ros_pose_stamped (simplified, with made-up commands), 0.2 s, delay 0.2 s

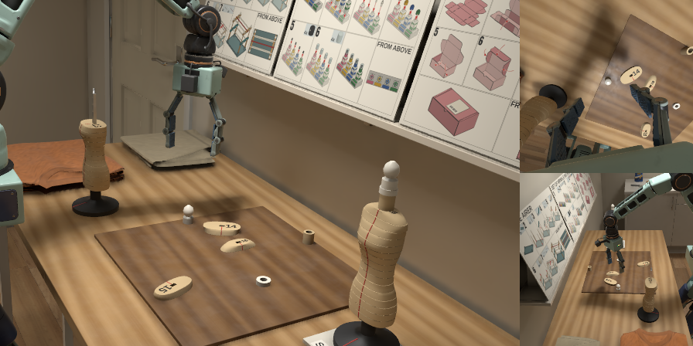R 511 76 194, -6 -3 -100, 63 -78 -1, 100. Base. Camera -115 -1189 634, 51 79 -33, 85 -52 7
pose: {position: {x: 0.5108, y: 0.0761, z: 0.1944}, orientation: {x: 0.943, y: 0.333, z: -0.032, w: 0.007}}
gripper: {position: 0.1003}
base: {forward: 0.0000, left: 0.0000, turn_left: 0.000}

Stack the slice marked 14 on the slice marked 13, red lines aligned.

pose: {position: {x: 0.5375, y: 0.0169, z: 0.1135}, orientation: {x: 0.888, y: 0.461, z: -0.006, w: 0.004}}
gripper: {position: 0.1009}
base: {forward: 0.0002, left: -0.0001, turn_left: 0.000}
